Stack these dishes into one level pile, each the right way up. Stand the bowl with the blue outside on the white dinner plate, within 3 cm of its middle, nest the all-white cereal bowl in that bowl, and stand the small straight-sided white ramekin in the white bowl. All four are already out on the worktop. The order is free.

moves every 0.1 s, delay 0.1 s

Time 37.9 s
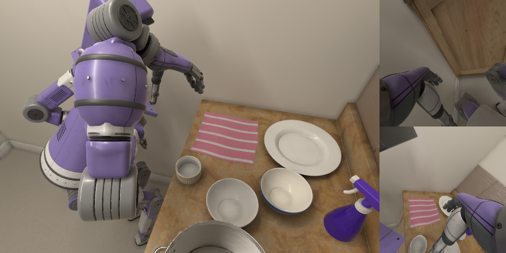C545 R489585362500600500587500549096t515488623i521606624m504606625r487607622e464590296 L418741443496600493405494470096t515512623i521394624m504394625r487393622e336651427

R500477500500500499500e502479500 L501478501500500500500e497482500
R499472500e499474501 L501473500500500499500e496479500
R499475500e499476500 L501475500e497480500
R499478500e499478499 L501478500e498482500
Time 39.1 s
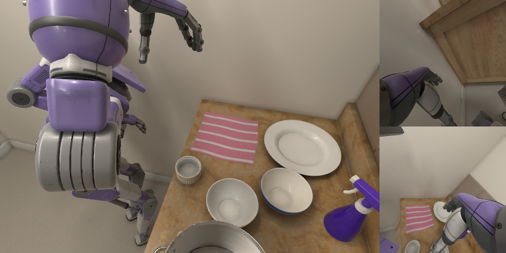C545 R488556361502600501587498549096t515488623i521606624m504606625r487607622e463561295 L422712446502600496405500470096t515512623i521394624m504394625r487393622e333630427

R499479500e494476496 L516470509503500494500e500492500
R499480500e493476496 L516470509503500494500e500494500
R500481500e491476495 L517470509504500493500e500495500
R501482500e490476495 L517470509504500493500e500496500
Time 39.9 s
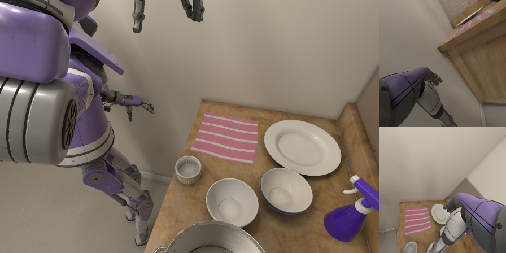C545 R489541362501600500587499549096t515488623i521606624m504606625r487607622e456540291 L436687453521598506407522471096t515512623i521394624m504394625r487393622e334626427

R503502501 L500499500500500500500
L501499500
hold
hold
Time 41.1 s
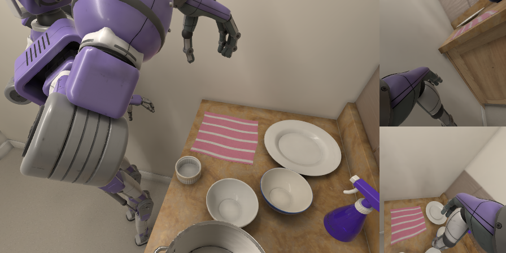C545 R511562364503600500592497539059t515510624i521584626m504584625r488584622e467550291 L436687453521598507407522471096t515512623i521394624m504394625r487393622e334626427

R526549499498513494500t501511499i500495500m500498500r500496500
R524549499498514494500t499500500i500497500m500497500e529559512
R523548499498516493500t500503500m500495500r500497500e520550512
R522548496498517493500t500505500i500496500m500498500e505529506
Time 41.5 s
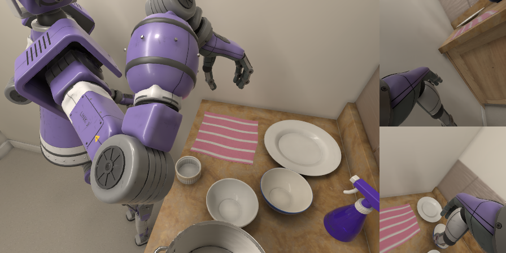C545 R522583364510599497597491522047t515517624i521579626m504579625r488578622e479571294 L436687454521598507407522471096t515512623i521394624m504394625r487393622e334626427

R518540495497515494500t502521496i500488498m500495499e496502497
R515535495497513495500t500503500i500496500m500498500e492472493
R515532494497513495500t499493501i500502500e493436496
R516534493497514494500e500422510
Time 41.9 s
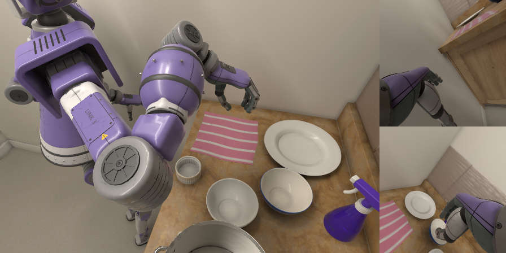C545 R530600362517598490599483501032t516527623i521572625m504575625r488577622e479573294 L436687453521598507407522471096t515512623i521394624m504394625r487393622e334626427

R516535494496515493500e516432527
R517539493496516493500i500501500e529452539
R519539492495515493500e535476542 Le499500500
R519539489494515492500
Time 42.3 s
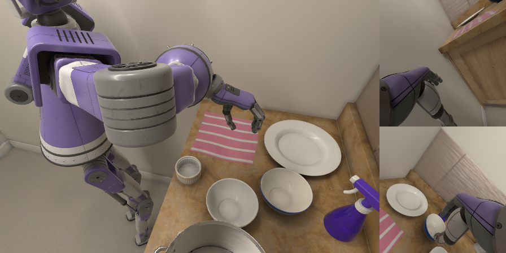C545 R538615359523595480594473481042t515518625i521575625m504576625r488577622e484546304 L436687454521598507407522471096t515512623i521394624m504394625r487393622e334626427

R517539486494515491500
R518536483493515490500
R518536480492514491500
R518534477491513490500e526518539
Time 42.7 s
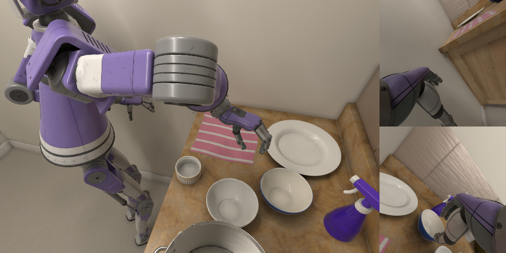C545 R546631352529589465584459465042t515518625i521576625m504576625r488577622e498547321 L436687454521598507407522471096t515512623i521394624m504394625r487393622e334626427

R517530474491511489500e522517540
R513521477492509490500e515515530
R509514482494506493500
R505506489497503496500
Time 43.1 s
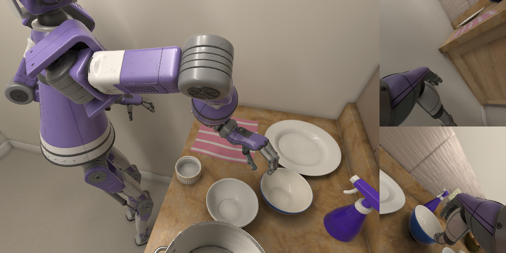C545 R553641342535580451571443459042t515518625i521576625m504576625r488577622e507554336 L437687454521598507407522471096t515512623i521394624m504394625r487393622e334626427

hold
hold
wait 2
R500499500 L500500500
R501498500 L499502500
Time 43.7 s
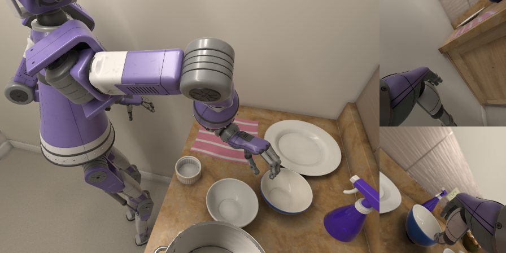C545 R554642340536578449569441459042t515518625i521576625m504576625r488577622e508557337 L436687454521598507407522471096t515512623i521394624m504394625r487393622e334626427

Re502500497 L498507499500500501500e501500500
R500499500500500499500e504502494 L498511499e502501500
Re505504492 L498515499e503503501
Re502503490 L500515500500500500500e503505501
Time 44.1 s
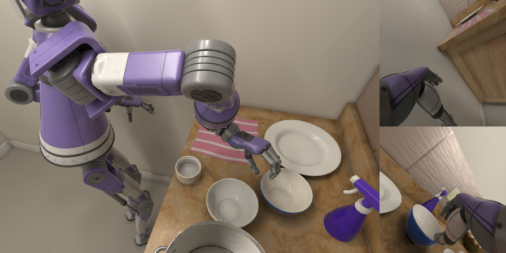C545 R554643340536578449569441459042t515518625i521576625m504576625r488577622e509557337 L435690453520598506407521471096t515512623i521394624m504394625r487393622e334626427

Re501504491 L500518500e504508501
Re500504490 L501518501e504510501
Re499508489 L500521500e503512500
Re496508487 L502517501e503513500
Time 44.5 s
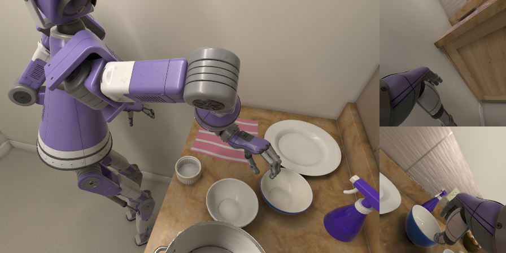C545 R554642340536578449569441459042t515518625i521576625m504576625r488577622e510559333 L435698453519598506406520471096t515512623i521394624m504394625r487393622e335629427

R500499500e495508489 L502516501e503513500
R500500500500500500500e495507493 L502513501500500498500e502511500
Re496506495 L502512501e501509500
Re498504497 L502508501501500499500e501507500
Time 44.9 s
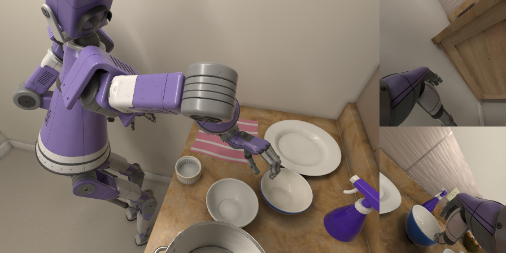C545 R554642340536578449569441459042t515518625i521576625m504576625r488577622e508563328 L436705453520598506407521471096t515512623i521394624m504394625r487393622e336634428

R501500500 Le501504500
L501502500
hold
hold
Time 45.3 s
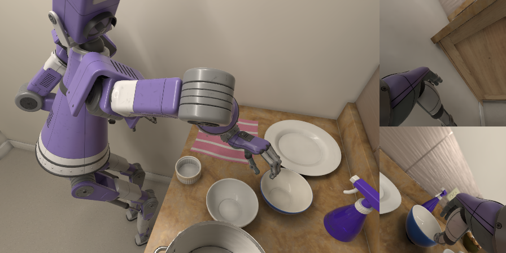C545 R554642340536578449569441459042t515518625i521576625m504576625r488577622e507564327 L436707454521598507407522471096t515512623i521394624m504394625r487393622e337637428

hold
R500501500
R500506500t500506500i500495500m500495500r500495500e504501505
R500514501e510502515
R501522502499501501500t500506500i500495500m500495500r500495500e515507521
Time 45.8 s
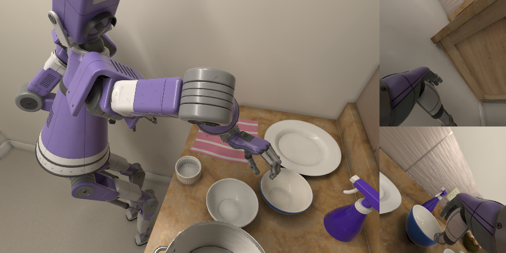C545 R554643340536578449569441459040t515520625i521574625m504574625r488575622e508564328 L436707454521598507407522471096t515512623i521394624m504394625r487393622e337637428

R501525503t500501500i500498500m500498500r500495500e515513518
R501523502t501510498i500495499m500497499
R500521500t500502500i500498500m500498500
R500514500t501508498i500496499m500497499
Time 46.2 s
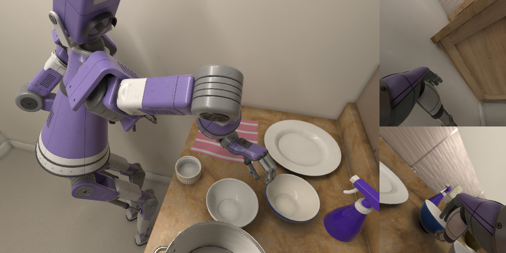C545 R554652341535578448569441459028t515526624i521569625m504569625r488569622e513568335 L437707454521598507407522471096t515512623i521394624m504394625r487393622e337637428

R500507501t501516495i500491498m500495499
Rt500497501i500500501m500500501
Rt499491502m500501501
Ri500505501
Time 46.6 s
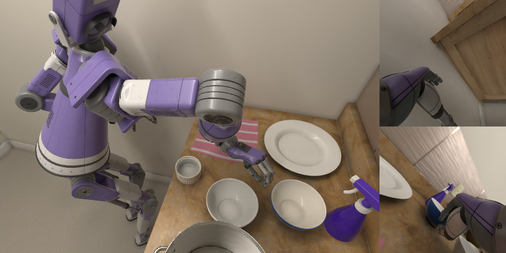C545 R554656341535578448569441459011t516538622i521562624m504565625r488568622e515571337 L436707454521598507407522471096t515512623i521394624m504394625r487393622e337637428

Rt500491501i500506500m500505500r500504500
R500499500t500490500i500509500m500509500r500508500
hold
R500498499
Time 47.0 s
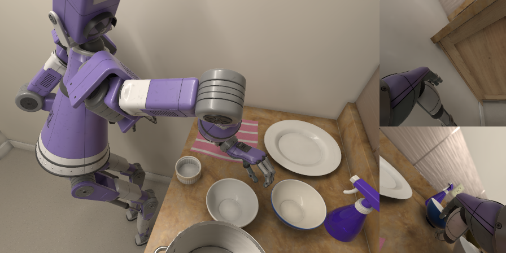C545 R554656341535578448569441459034t515522624i521571625m504572625r488572622e515571337 L436707454521598507407522471096t515512623i521394624m504394625r487393622e337637428

R500495499
R500489500r500501500
R500480499
R499471496
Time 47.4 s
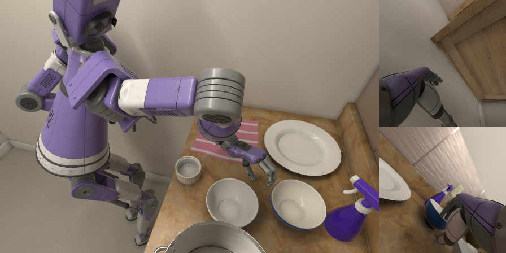C545 R554653341535578448569441459043t515518624i521575626m504576625r488576622e514569336 L437707454521598507407522471096t515512623i521394624m504394625r487393622e337637428

R499472490
R500483486
R500494487
R500498493 L500500500
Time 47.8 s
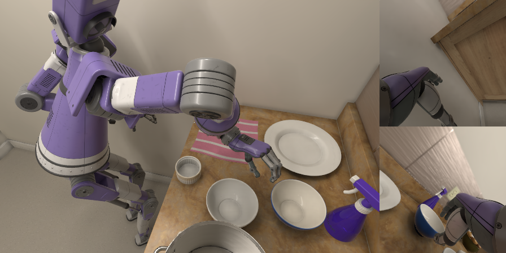C545 R554643338535578448569441459043t515518624i521575626m504576625r488576622e508561330 L436707454521598507407522471096t515512623i521394624m504394625r487393622e337637428

R500499498500500500500
R500500500
hold
hold
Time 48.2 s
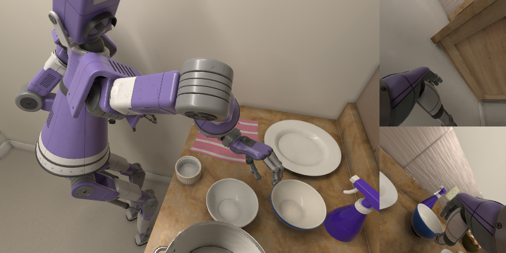C545 R554643336535578448569441459043t515518624i521575626m504576625r488576622e506560328 L436707454521598507407522471096t515512623i521394624m504394625r487393622e337637428

hold
R506500495
R511500489
R512500487
R510499490
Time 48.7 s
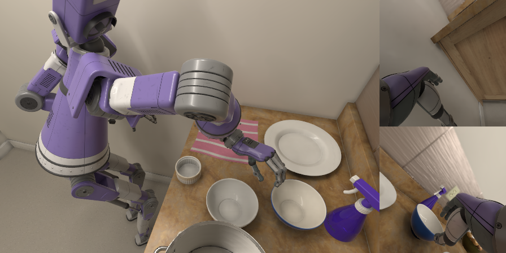C545 R556643334535578448569441459043t515518624i521575626m504576625r488576622e506560327 L436707454521598507407522471096t515512623i521394624m504394625r487393622e337637428

R506499495
hold
R500500500
hold
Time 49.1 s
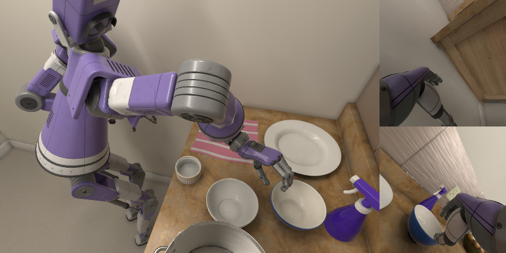C545 R559643331535578448569441459043t515518624i521575626m504576625r488576622e505560326 L436707454521598507407522471096t515512623i521394624m504394625r487393622e337637428

hold
R500509499t500505500i500494500m500495500r500495500
R500518499
R501524499i500494500m500495500r500495500
R501524499501499500500t500503500i500496500m500495500r500495500e509520500
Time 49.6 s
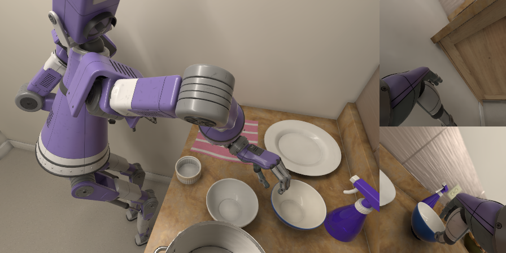C545 R559647331535578448569441459034t515522624i521570626m504571625r488572622e507563327 L436707454521598507407522471096t515512623i521394624m504394625r487393622e337637428

R500522499t500503500i500498500
R500517499t500501500m500499500
R500510500t500506499i500496499m500498499
Rt500501500i500500499m500499500
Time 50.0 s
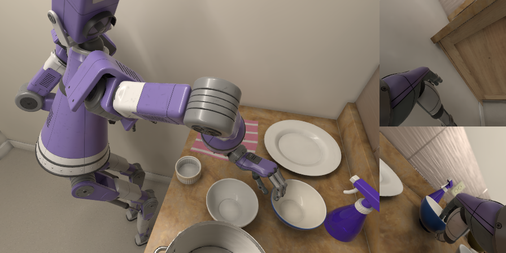C545 R559656330536578449570441459028t515524624i521567626m504568625r488568622e510570328 L436707454521598507407522471096t515512623i521394624m504394625r487393622e337636428

Rt500503500i500498500m500499500
Rt500499501i500502501m500501501
Rt500496500i500505500m500504500r500504500
Rt500491500i500510500m500509500r500509500
R500499500t500492500
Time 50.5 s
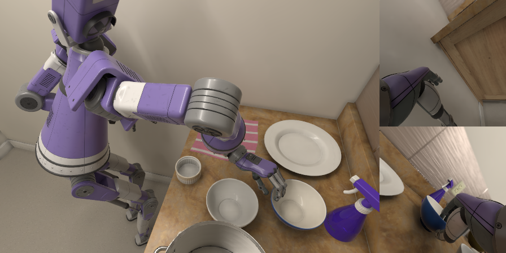C545 R560656331536578449570441459030t515525624i521569625m504569625r488570622e511570328 L436707454521598507407522471096t515512623i521394624m504394625r487393622e337636428

R500498500
R500496500
R500490500
R500481500
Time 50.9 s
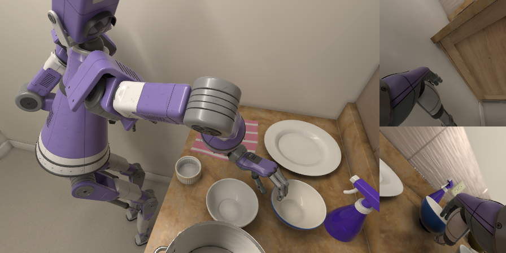C545 R560655330536578449570442459043t515518624i521576625m504576625r488577622e510570328 L436707454521598507407522471096t515512623i521394624m504394625r487393622e337636428

R499468500
R498463501
R497477504
R496499505
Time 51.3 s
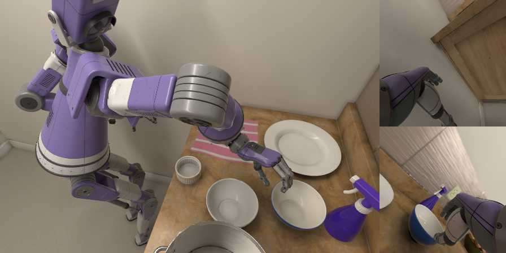C545 R559642331536579450570441459043t515518624i521576625m504576625r488577622e504561325 L436707454521598507407522471096t515512623i521394624m504394625r487393622e337636428

R497506503
R499503501
hold
hold
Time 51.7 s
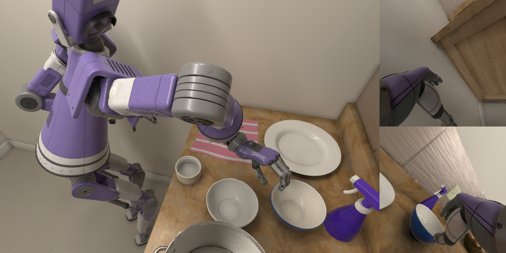C545 R558643332536578449570442459043t515518624i521576625m504576625r488577622e505561325 L436707454521598507407522471096t515512623i521394624m504394625r487393622e337636428

hold
R502509498t500504500i500497500m500497500r500497500
R504517497499501500500t500506500i500495500m500495500r500495500
R504522496i500495500m500495500r500495500
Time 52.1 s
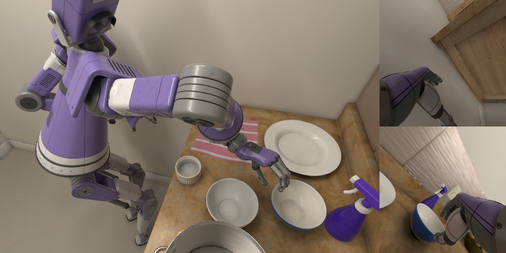C545 R558646331536578449570441459039t515520624i521574625m504574625r488575622e506562326 L436707454521598507407522471096t515512623i521394624m504394625r487393622e337636428

R503523497t500504500i500495500m500495500r500495500
R502521498t500504499i500498499m500499499r500496500
R501517500t501517496i500491498m500495499
R500509501t500501500i500499500m500499500
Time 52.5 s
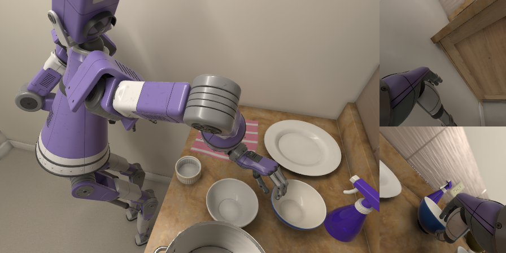C545 R560655330535578448569441458027t515527624i521568625m504569625r488569622e510569328 L436707454521598507407522471096t515512623i521394624m504394625r487393622e337636428

Rt501510497i500494499m500496499
R500500500t499493502i500503501m500500501
hold
Rt499495502i500501501m500499501r500497500
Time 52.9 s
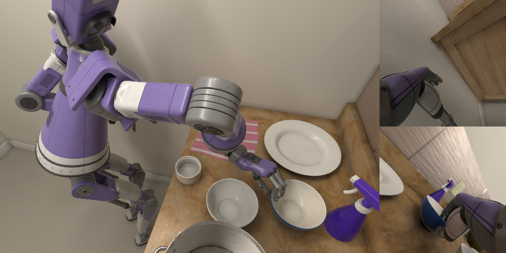C545 R560656331535578448569441459020t515531623i521565625m504566625r488568622e511570329 L436707454521598507407522471096t515512623i521394624m504394625r487393622e337636428

Rt500503501i500496501m500495500r500495500
Ri500496500m500494500r500495500
Rt500505500i500494500m500494500r500495500
Rt500506500i500494500m500494500r500495500
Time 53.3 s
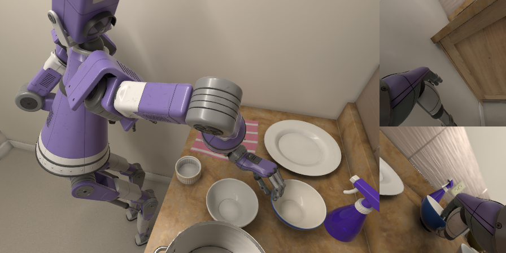C545 R560656331535578448569441459016t515532625i521563626m504562626r488563622e511570329 L436707454521598507407522471096t515512623i521394624m504394625r487393622e337636428

Ri500494500m500494500r500499500
Rt500500499i500494500m500494500r500500499
Ri500494499m500499499
Rt500504499m500497498r500499499
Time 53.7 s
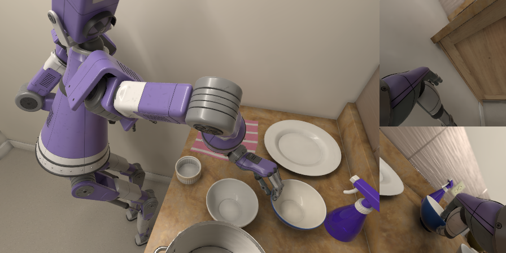C545 R560656331535578448569441459008t515533625i521556626m504556627r487563622e511570329 L436707454521598507407522471096t515512623i521394624m504394625r487393622e337636428

Rt502520494i499492496m500494497r500498499
Rt504534485i499484492m501489495r500496499
Rt506541477i498477488m501486493r501495498
Rt506534482i498480490r501496499
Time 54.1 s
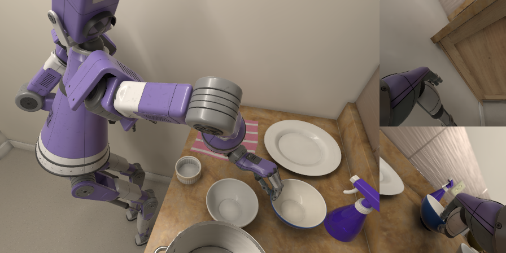C545 R559656331535578448570441458000t514539623i523553625m505555626r487561621e511570329 L436707454521598507407522471096t515512623i521394624m504394625r487393622e337636428

Rt505530485i497482491m500488494
R499497501t506533482i498480489m500487493
R496491504t507536479i499477488m501486493r500497499
R493484510500498500500
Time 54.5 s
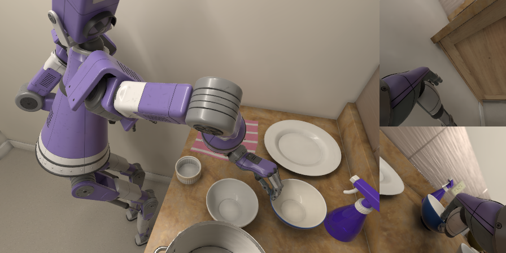C545 R559656331535578449570442458000t514540623i520553625m504555626r488560621e511570329 L436707454521598507407522471096t515512623i521394624m504394625r487393622e337636428

R485481523501495502500m500486492
R477482536502492503500e496487503
R474485544501491502500
R476487548501491502500
